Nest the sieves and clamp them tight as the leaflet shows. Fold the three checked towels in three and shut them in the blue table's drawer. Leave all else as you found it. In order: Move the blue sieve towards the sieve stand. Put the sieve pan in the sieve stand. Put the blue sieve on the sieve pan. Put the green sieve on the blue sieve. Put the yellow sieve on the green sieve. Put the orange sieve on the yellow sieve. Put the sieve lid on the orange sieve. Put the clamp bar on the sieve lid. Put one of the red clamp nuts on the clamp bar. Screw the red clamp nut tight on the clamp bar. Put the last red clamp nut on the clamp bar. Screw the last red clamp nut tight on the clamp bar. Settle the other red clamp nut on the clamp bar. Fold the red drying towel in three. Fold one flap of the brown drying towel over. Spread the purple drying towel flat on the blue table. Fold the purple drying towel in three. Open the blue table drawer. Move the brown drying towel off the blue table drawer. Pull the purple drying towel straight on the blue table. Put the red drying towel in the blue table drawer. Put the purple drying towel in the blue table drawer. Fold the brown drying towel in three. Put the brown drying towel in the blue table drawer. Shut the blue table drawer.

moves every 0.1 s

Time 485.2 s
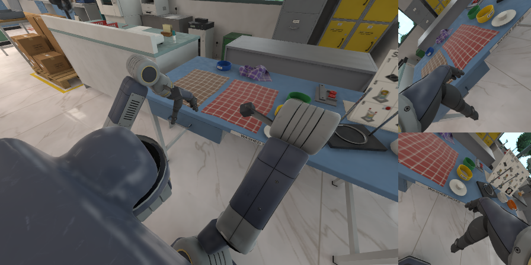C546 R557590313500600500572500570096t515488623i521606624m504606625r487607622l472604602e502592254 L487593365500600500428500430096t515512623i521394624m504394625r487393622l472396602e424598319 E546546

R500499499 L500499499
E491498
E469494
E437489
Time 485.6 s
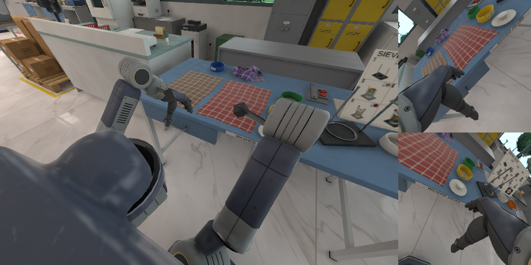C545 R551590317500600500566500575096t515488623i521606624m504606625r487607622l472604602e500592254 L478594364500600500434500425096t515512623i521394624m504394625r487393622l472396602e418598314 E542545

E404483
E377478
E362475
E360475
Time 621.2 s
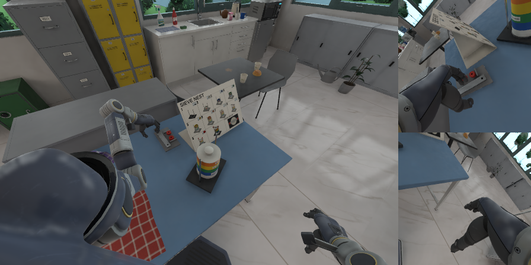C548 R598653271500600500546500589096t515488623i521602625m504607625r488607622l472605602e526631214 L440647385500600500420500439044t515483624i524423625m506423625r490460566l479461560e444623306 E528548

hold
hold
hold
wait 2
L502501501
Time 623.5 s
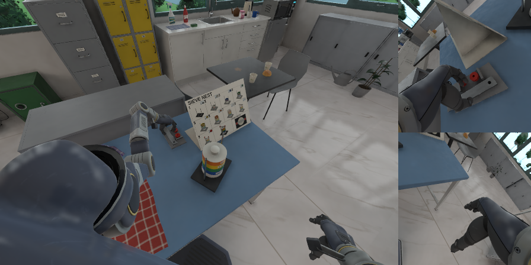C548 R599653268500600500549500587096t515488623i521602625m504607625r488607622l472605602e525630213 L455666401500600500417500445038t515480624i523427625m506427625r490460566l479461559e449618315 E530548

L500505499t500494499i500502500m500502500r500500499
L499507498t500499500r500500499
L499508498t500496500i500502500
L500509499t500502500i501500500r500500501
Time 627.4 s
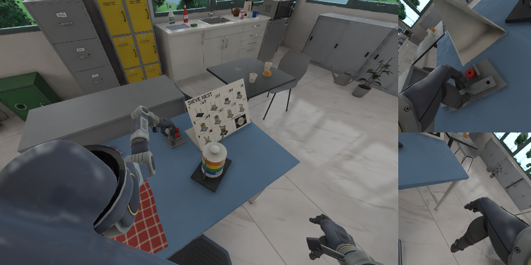C548 R599653268500600500549500587096t515488623i521602625m504607625r488607622l472605602e525631213 L454672400500600500417500445012t513466623i523442624m507437625r490457556l478458551e449618315 E530548

L500493499
L500493499
L500494499
L500496499
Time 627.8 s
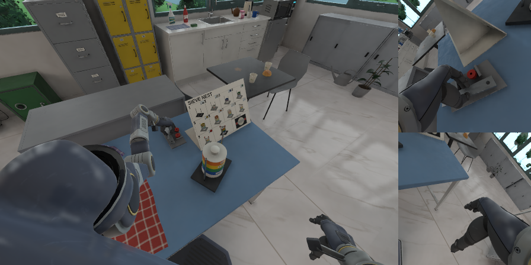C548 R599653268500600500549500587096t515488623i521602625m504607625r488607622l472605602e525630213 L454670401500600500417500445012t513466623i523442624m507437625r490457556l478458551e449618315 E530548

hold
L501497499
hold
hold
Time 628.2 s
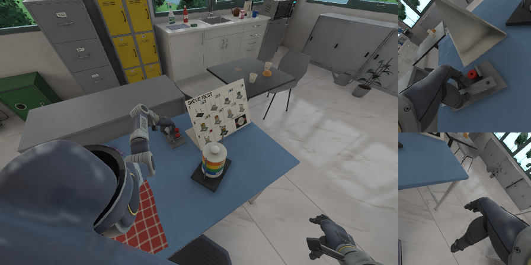C548 R599653268500600500549500587096t515488623i521602625m504607625r488607622l472605602e525630213 L454669401500600500417500445012t513466623i523442624m507437625r490457556l478458551e449618315 E530548

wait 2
L500497499
L500495499
L500493499
L502493498
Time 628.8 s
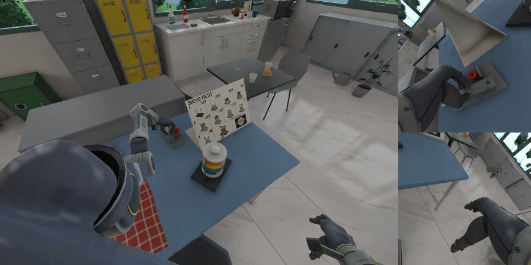C548 R599653268500600500549500587096t515488623i521602625m504607625r488607622l472605602e525630213 L454668401500600500417500445012t513466623i523442624m507437625r490457556l478458551e449618315 E530548

L505493499
L508495500
L511496500
L513497500
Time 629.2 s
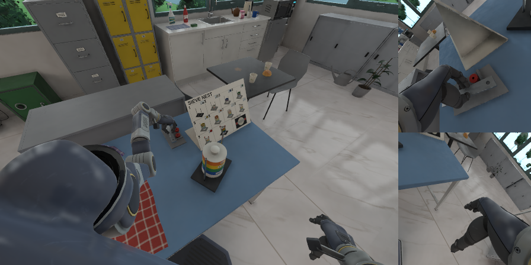C548 R599653268500600500549500587096t515488623i521602625m504607625r488607622l472605602e525630213 L457666401500600500417500445012t513466623i523442624m507437625r490457556l478458551e450618315 E530548

L514498500
L515499501
L515499501
L513499500
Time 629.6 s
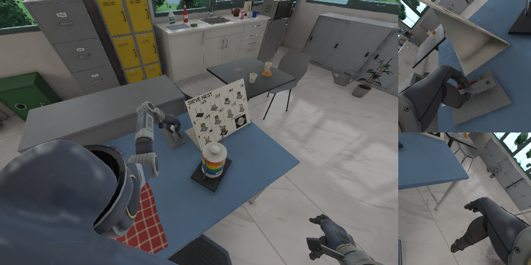C548 R599653268500600500549500587096t515488623i521602625m504607625r488607622l472605602e525630213 L464666402500600500417500445012t513466623i523442624m507437625r490457556l478458551e452619315 E530548

L511500500
L508502499
L505503499
L502503499
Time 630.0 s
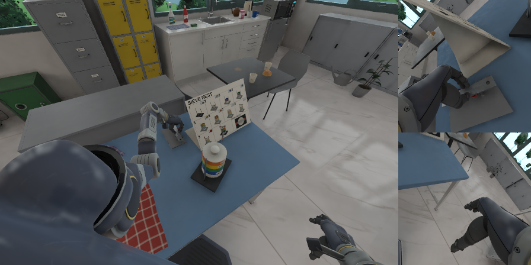C548 R599653268500600500549500587096t515488623i521602625m504607625r488607622l472605602e525630213 L467667402500600500417500445012t513466623i523442624m507437625r490457556l478458551e454619315 E530548

L501502499
L500501499
L500501499
hold
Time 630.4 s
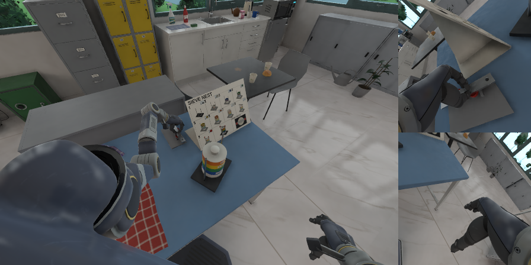C548 R599653268500600500549500587096t515488623i521602625m504607625r488607622l472605602e525630213 L467668403500600500417500445005t515462622i522451621m507433626r490457556l478458551e454619315 E530548

hold
hold
hold
hold
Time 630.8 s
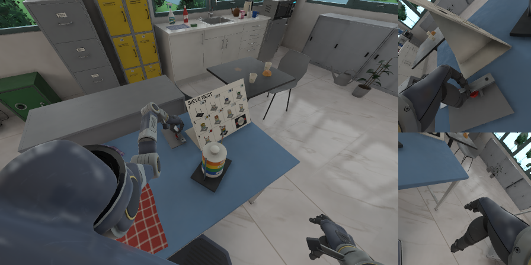C548 R599653268500600500549500587096t515488623i521602625m504607625r488607622l472605602e525631213 L467668403500600500417501445005t515461622i522451621m507433627r490457556l478458551e454619315 E530548

hold
hold
hold
hold
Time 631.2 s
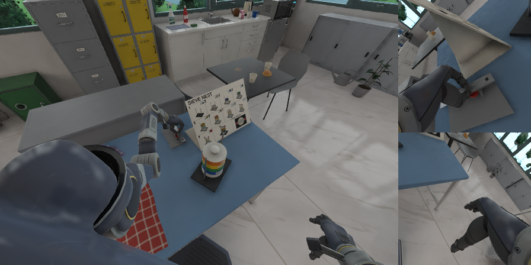C548 R599653268500600500549500587096t515488623i521602625m504607625r488607622l472605602e525631213 L467668403500600500417501445004t515461622i522451621m507433627r490457556l478458551e454619315 E530548

hold
hold
hold
hold
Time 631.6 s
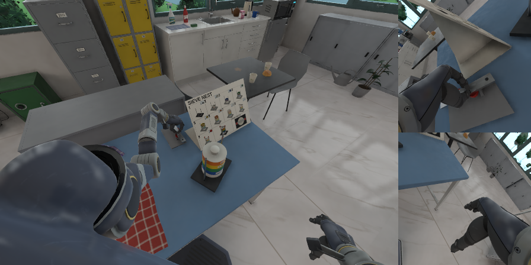C548 R599653268500600500549500587096t515488623i521602625m504607625r488607622l472605602e525631213 L467668403500600500417501445004t515461622i522451621m507433627r490457556l478458551e454619315 E530548

hold
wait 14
L500501498
hold
hold
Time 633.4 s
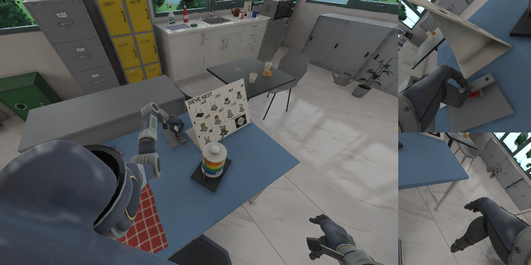C548 R599653268500600500549500587096t515488623i521602625m504607625r488607622l472605602e525631213 L467668403500600500417500445004t515461622i522451621m507433627r490457556l478458551e454619315 E530548

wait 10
Lt503480491i500500499m499519491
Lt502486494i500497501m499515493r500501502l500501501
Lt501500500i501489504m499507497r500501504l501501503
Lt500510503i502485505m500502499r500503507l501502507
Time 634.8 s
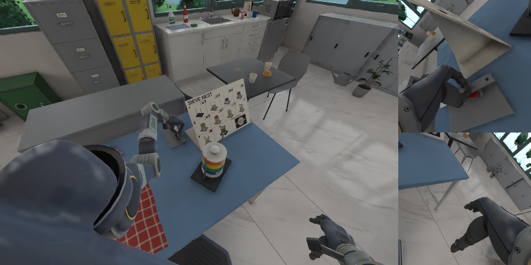C548 R599653268500600500549500587096t515488623i521602625m504607625r488607622l472605602e525631213 L467668403500600500417500445007t515462622i522446622m506433626r490458558l478459552e454619315 E530548

Lt500511503i502488503m500501499r500502507l500501505
Lt500511502i501492501r500501505
Ll500500502
Lt500501500r500500502
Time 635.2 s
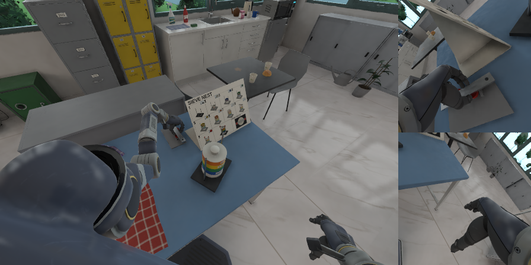C548 R599653268500600500549500587096t515488623i521602625m504607625r488607622l472605602e525630213 L467668402500600500417500445025t515474625i524434625m506434625r490460565l478460557e454619315 E530548

Lt500501500i500498500m500497500
Lm500496500l501500501
Lt500503500i500496500m500494500
L500498499t500503500
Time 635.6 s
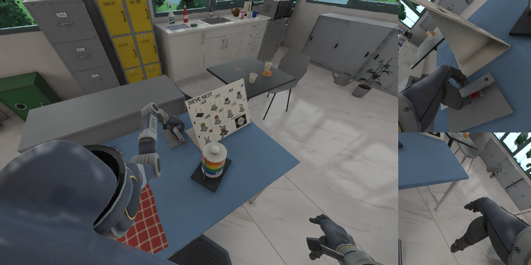C548 R599653268500600500549500587096t515488623i521602625m504607625r488607622l472605602e525630213 L467668402500600500417500445030t515475625i524431625m506430625r490460566l479461559e454619315 E530548

L500496499t500504499i500496500m500497500
L500495499t500504500i500496501m500497501
L500494499t500504500i500496500m500497500
L500494499t500504500i500496500m500496500
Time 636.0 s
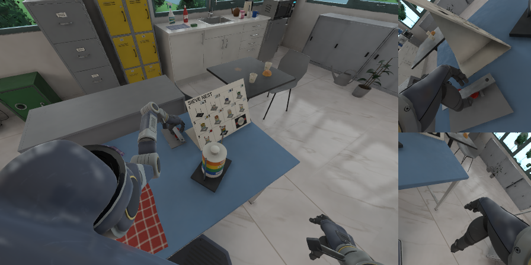C548 R599653268500600500549500587096t515488623i521602625m504607625r488607622l472605602e525630213 L467667402500600500417500445038t515480624i524426626m506427625r490460566l479461559e454619315 E530548

L501494499t500503500
Li500498500m500498500
L500497499
Lt500501500
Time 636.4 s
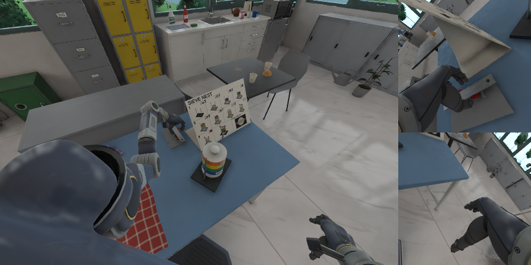C548 R599653268500600500549500587096t515488623i521602625m504607625r488607622l472605602e525630213 L467666402500600500417500445045t515483624i524423625m506423625r490460566l479461559e454619315 E530548

hold
hold
L500500499
L500500500500501501500
L498501502
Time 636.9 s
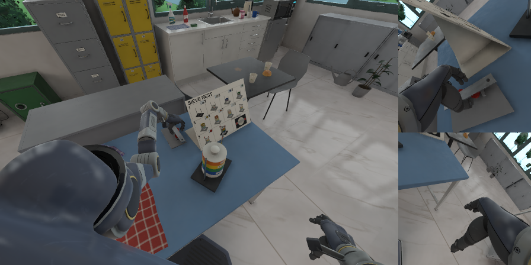C548 R599653268500600500549500587096t515488623i521602625m504607625r488607622l472605602e525630213 L467666403499600500416499445046t515483624i524423625m506423625r490460566l479461559e453618316 E530548

L498502504501501500500t500498500i500501500
L497504504501502500500t500499500m500501500
L498505502
L499506501t500495500i500502500m500503500r500500499
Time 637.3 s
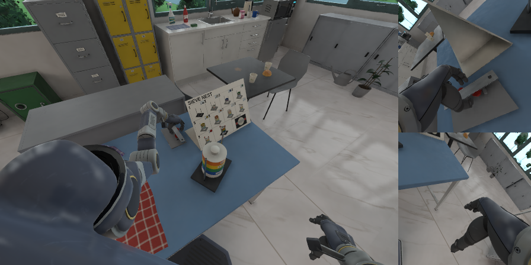C548 R599653268500600500549500587096t515488623i521602625m504607625r488607622l472605602e525630213 L466668404499600500415500447044t515482624i524424625m506424625r490460566l479461559e453616318 E530548

L500507500t500499500m500502500r500499500
L500506499t500495500i500503500m500502500r500500499
L500505499t501500500i500501500m499500500r499500500
L500503499t500501500m500500501r499500500
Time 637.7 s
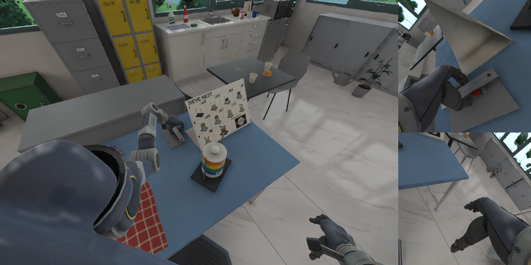C548 R599653268500600500549500587096t515488623i521602625m504607625r488607622l472605602e525630213 L466671405499600500415500447038t515479624i524426625m506426625r490460566l479461559e453616318 E530548

L500502499m500499500r500500501
hold
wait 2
Lm500501500
Lt500496500i500504500m500504500
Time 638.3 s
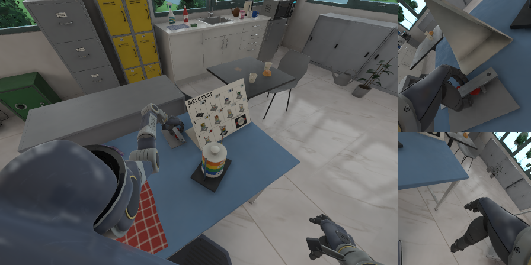C548 R599653268500600500549500587096t515488623i521602625m504607625r488607622l472605602e525630213 L466672405499600500415500447040t515481624i524426625m506425625r490460567l479461559e453616318 E530548

Lt500495500i500505500m500505500
Lt500495500i500505500m500505500
Lt500496500i500505500m500505500
Lt500496500i500505500m500505500
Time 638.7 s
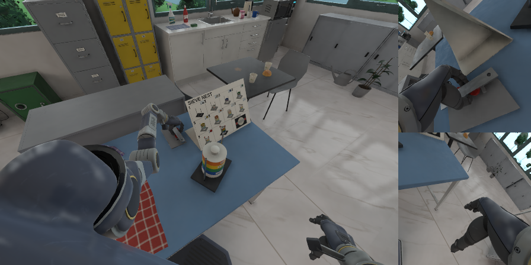C548 R599653268500600500549500587096t515488623i521602625m504607625r488607622l472605602e525630213 L466672405499600500415500447027t515475624i524433625m506432625r490460567l479461559e453616318 E530548

Lt500496500i500505500m500505500
Lt500499500i500501500m500501500r500500499
Lt501491498i499504499m500503499r500500498l500500499
Lt501483495i499507498m500506497r500500497l500500497
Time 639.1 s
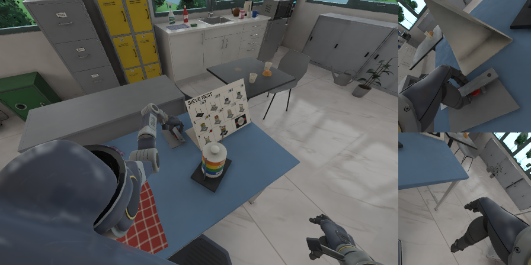C548 R599653268500600500549500587096t515488623i521602625m504607625r488607622l472605602e525630213 L466672405499600500415500447025t515474625i524434626m506434626r490460566l479461559e453616318 E530548

Lt502478493i498510497m500509496r500500497
Lt502480493r500500497l501500498
Lt501484495i499510497m499509497r500500497l501499498
Lt500501501i500505499m500502500r500500497l501499498
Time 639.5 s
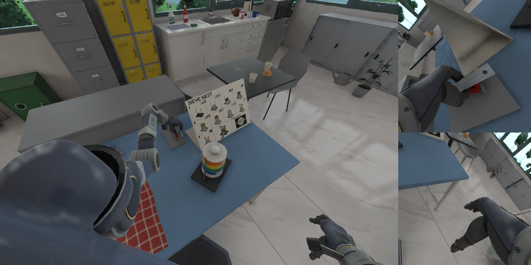C548 R599653268500600500549500587096t515488623i521602625m504607625r488607622l472605602e525630213 L466672405499600500415500447000t516456619i522443623m506442622r490460562l479460556e453616318 E530548

Lt499504502m500502500r500500497l500500498
Lt499501502i500502500m500503500r500500497l500500498
Lt499497500l500500498
Lt500495499m500503499r500499498l500499498
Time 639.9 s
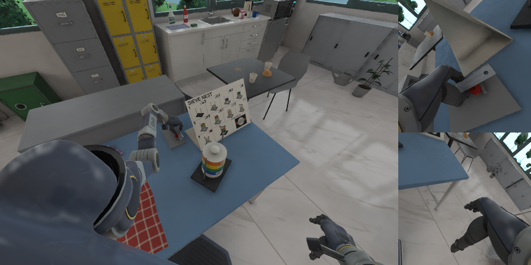C548 R599653268500600500549500587096t515488623i521602625m504607625r488607622l472605602e525630213 L466672405499600500415500447000t515460622i523445623m506444623r490460558l479460553e453616318 E530548

Lt500494498i500503500m500504499
Lr500499499l500499499
Lm499505499r500499499l500499499
L501498498t500495499i500503499m499505498
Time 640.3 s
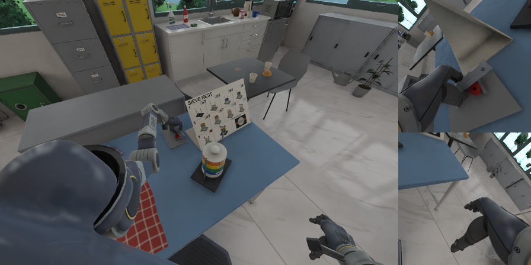C548 R599653268500600500549500587096t515488623i521602625m504607625r488607622l472605602e525630213 L466672405499600500415500447000t515458621i523447624m506446623r490459557l478458551e453616318 E530548

Lt500495499r499499499
Lt500494498i499504499m500504498r499499499
Lt500493498m500504498r499498499
Li499504499
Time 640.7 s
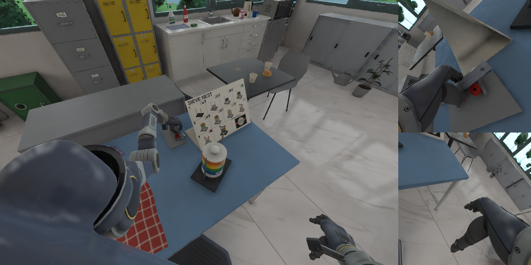C548 R599653268500600500549500587096t515488623i521602625m504607625r488607622l472605602e525630213 L466672405499600500415500447000t515457622i523448624m506447622r490457556l478458551e453616318 E530548

Lm500505498
L500498499i500505499
Lt501492497
L500497499i499505498m499506497
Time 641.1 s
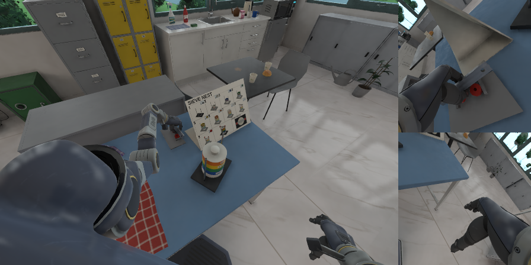C548 R599653268500600500549500587096t515488623i521602625m504607625r488607622l472605602e525630213 L466672405499600500415500447000t515457622i523449624m506448623r489457556l478458551e453616318 E530548

L500494499t501490497
L500491499m499506497
L500490498t501490496i499505498m500506497
L500488498t501489496i499506498m500507497
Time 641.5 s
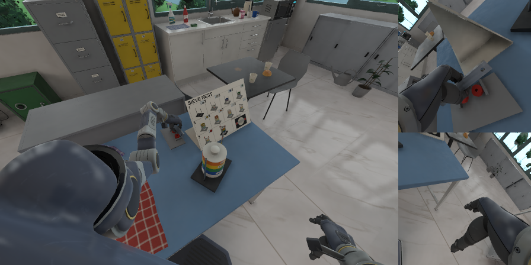C548 R599653268500600500549500587096t515488623i521602625m504607625r488607622l472605602e525630213 L466668405499600500415500447000t515456622i523448624m506449623r489457556l478458551e453616318 E530548

L501488498t501488495m500507496
L501488499i498507498m500505498
L500491499m500505498
L500493499m500506498
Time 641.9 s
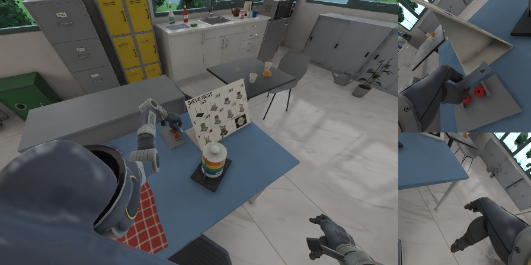C548 R599653268500600500549500587096t515488623i521602625m504607625r488607622l472605602e525630213 L466665405499600500415500447000t515457622i523449625m506449623r489457556l478458551e453616318 E530548

L500496499i499507497
Lt503484493
hold
Lm499506497
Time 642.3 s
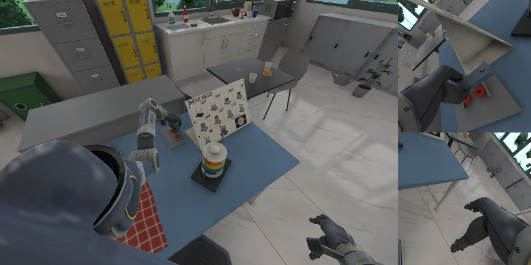C548 R599653268500600500549500587096t515488623i521602625m504607625r488607622l472605602e525630213 L466664405499600500415500447000t515456622i524449624m506449624r489457556l478458551e453616318 E530548

hold
hold
L500499498500501500500
L498500497
L496501496500502500500
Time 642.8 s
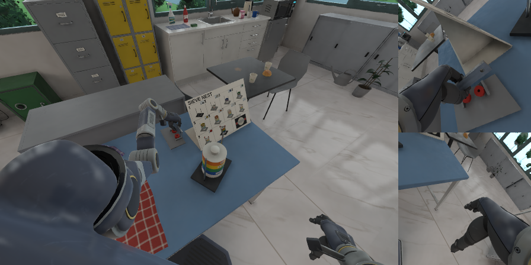C548 R599653268500600500549500587096t515488623i521602625m504607625r488607622l472605602e525630213 L465664404499600500415500448000t515456622i524449624m506449624r489457556l478458551e452616318 E530548

L495503495500503499500
L494503496500503499500
L494503496500503500500
L495503495500503500500
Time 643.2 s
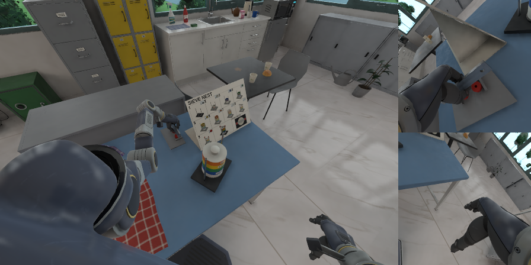C548 R599653268500600500549500587096t515488623i521602625m504607625r488607622l472605602e525630213 L463666403500600500413500452000t515456622i524449624m506449624r489457556l478458551e451615318 E530548

L496504496500502500500t501492497i499503499m500503498
L497504497500502500500t500501500i500501500m500501500
L498503497t500501500i500499500m500499500
L499501498t500499500m500499500
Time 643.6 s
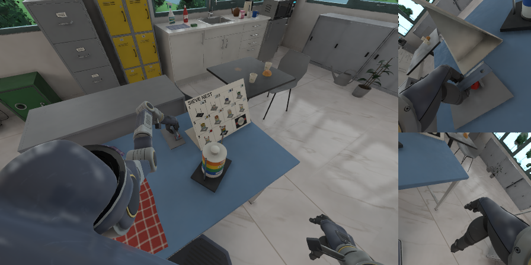C548 R599653268500600500549500587096t515488623i521602625m504607625r488607622l472605602e525630213 L461669402500600500411500454000t515458623i524448625m506448624r489457556l478458551e450615318 E530548

L500500499
L500500499t500500499i500498500m500498500
hold
hold
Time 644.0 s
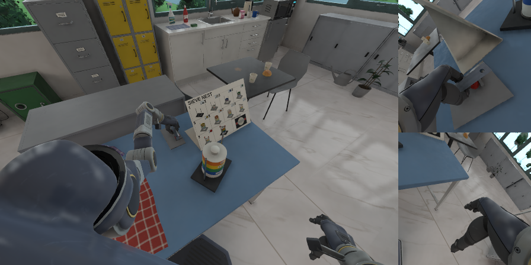C548 R599653268500600500549500587096t515488623i521602625m504607625r488607622l472605602e525630213 L461669402500600500411500454000t515458622i524446625m506445624r489457556l478458551e450615319 E530548

Lm500500499
hold
Lt500501501i500499500m500499499
hold
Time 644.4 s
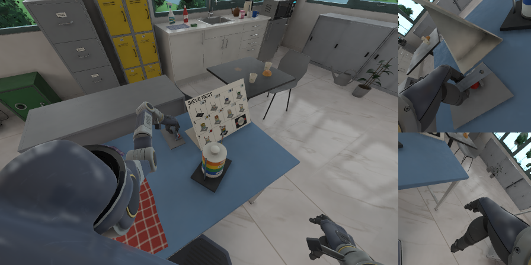C548 R599653268500600500549500587096t515488623i521602625m504607625r488607622l472605602e525630213 L461669402500600500411500454000t515459623i524445625m506444624r489457556l478458551e450615319 E530548

Lt500505501i500495500m500495500r500501502l500501501
Lt500507501i500494500m500494501r500502506l501502505
Lt500508501m500495501r500501504l500501504
Lt500506501m500498501r501503504l501502504
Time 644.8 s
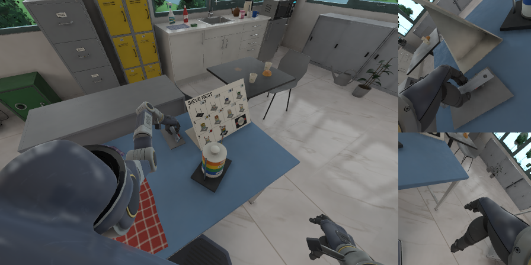C548 R599653268500600500549500587096t515488623i521602625m504607625r488607622l472605602e525630213 L461669402500600500411500454014t515467624i524439625m506438624r490459561l478460555e450615319 E530548

Lt500505501i500497501m500498501r501502504l501502503
Lt500502500l501501504
Lt500503500i500496500m500497500r500500502
Lr499500502
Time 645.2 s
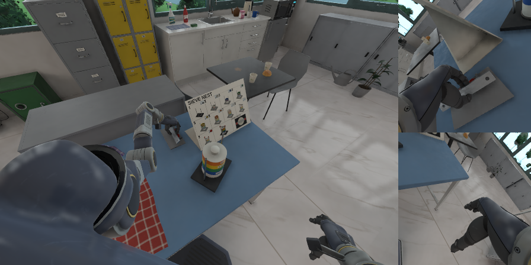C548 R599653268500600500549500587096t515488623i521602625m504607625r488607622l472605602e525630213 L461669402500600500411500454021t515471624i524435625m506435625r491461565l479461559e450615319 E530548

Lr499499501
Lr500499501
Lt500502500i500498500m500497500
hold
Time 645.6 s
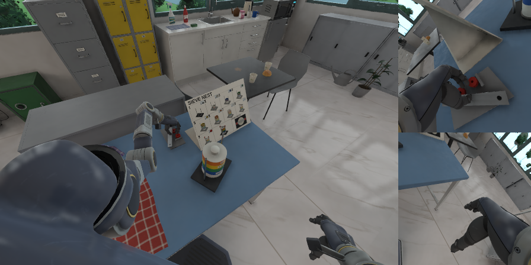C548 R599653268500600500549500587096t515488623i521602625m504607625r488607622l472605602e525630213 L461669402500600500411500454024t514473624i524434625m506434625r490460566l479461559e450615319 E530548

hold
hold
Lt501503500i500497500m500498500
hold
Lm500498500
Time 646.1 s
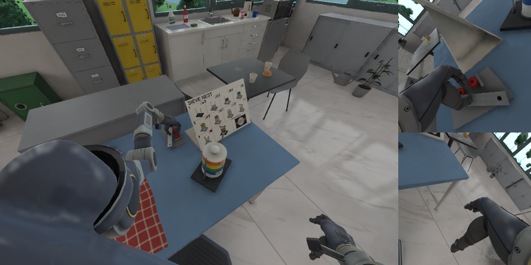C548 R599653268500600500549500587096t515488623i521602625m504607625r488607622l472605602e525630213 L461669402500600500411500454032t515477624i524430625m506430625r490460566l479461559e450615319 E530548

Lt500501500
Lt500503500i500497500m500497500
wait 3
Lt500503500i500498500m500497500
hold
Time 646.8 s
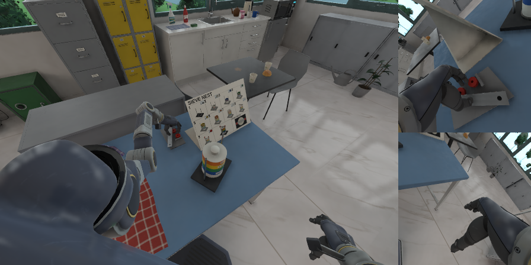C548 R599653268500600500549500587096t515488623i521602625m504607625r488607622l472605602e525630213 L461669402500600500411500454039t515480624i524426625m506426625r490460566l479461559e450615319 E530548

Lt500502500m500498500
hold
Lt500503500i500497500m500498500
hold
Lt500502500
hold
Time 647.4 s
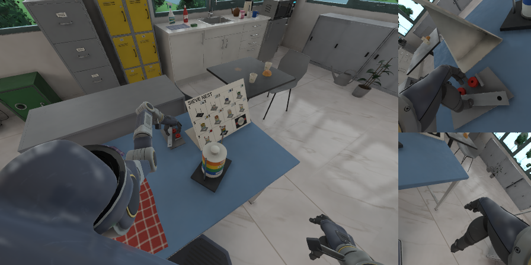C548 R599653268500600500549500587096t515488623i521602625m504607625r488607622l472605602e525630213 L461669402500600500411500454046t515484624i524423625m506423625r490460566l479461559e450615319 E530548

Lt500503500i500497500m500497500
L501500499
L501501499t500505500i500496500m500495500
Lt500503500m500497500
L500500498t500505500i499495500m500496500
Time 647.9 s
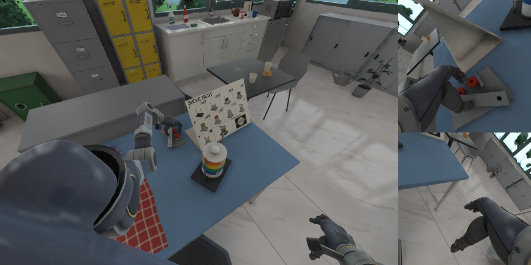C548 R599653268500600500549500587096t515488623i521602625m504607625r488607622l472605602e525630213 L461670402500600500411500454056t515489624i524418625m506418625r490460566l479461559e450615319 E530548

L500501498m500497500
Lt500505500i500495500m500495500
L500500499
L500500499t500504500i500496500m500496500
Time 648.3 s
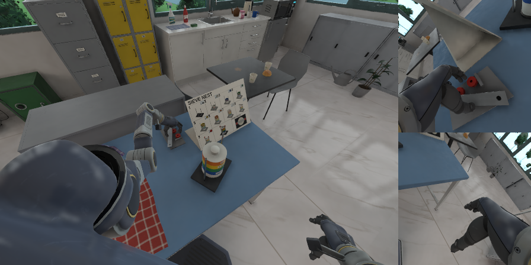C548 R599653268500600500549500587096t515488623i521602625m504607625r488607622l472605602e525630213 L461670402500600500411500454065t514493624i524413625m506413625r490460566l479461559e450615319 E530548

L501501499
Lm500498500
hold
Lt501501500
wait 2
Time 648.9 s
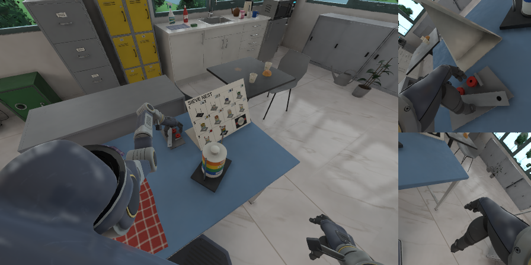C548 R599653268500600500549500587096t515488623i521602625m504607625r488607622l472605602e525630213 L461671402500600500411500454072t515497624i523410625m507410625r490460566l479461559e450615319 E530548

L500498499
L500497499
L500494498
L499492498501501500500i500501500
